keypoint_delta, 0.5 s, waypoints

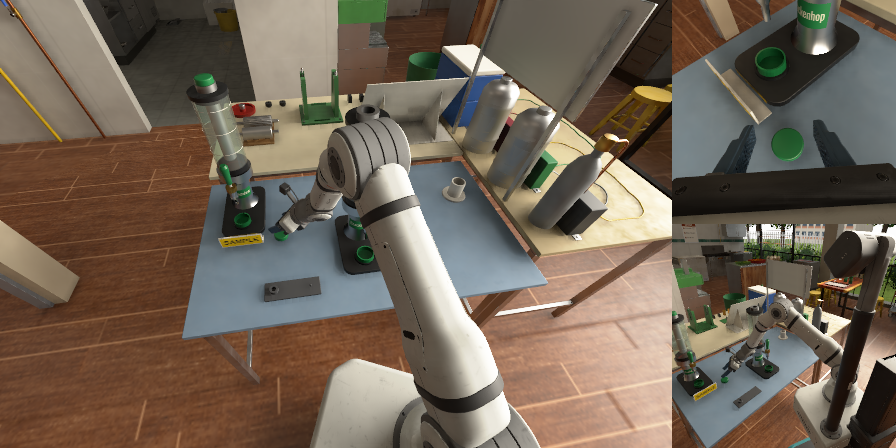R -186 697 599, -63 70 34, 48 1 88, 64. Base. Camera 1544, 0 76 65, 100 0 0

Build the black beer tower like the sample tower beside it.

R496556504500500499499500499 B500500500
